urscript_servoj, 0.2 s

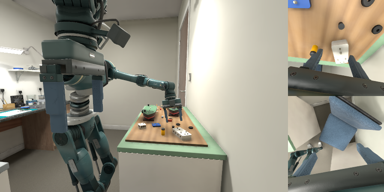R joints 138 15 123 87 32 61 109, 355 -579 264, 0 0 -100, 0 -100 0, 110. L joints 75 8 -84 59 -99 65 142, 582 -39 88, 15 -34 -93, 99 6 13, 71. Torso joints 465. Base. Camera 502 -806 330, -13 98 -13, 99 13 0
servoj([2.4046, 0.2647, 2.1381, 1.5103, 0.5567, 1.0681, 1.9039]) # right
rq_move(0) # right
servoj([1.3060, 0.1347, -1.4726, 1.0300, -1.7203, 1.1275, 2.4737]) # left
rq_move(89) # left
set_torso([0.465])
set_base([0.000, 0.000, 0.0000])

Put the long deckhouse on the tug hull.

servoj([1.2913, 0.0262, -1.4435, 0.8396, -1.7115, 1.0927, 2.6403]) # left
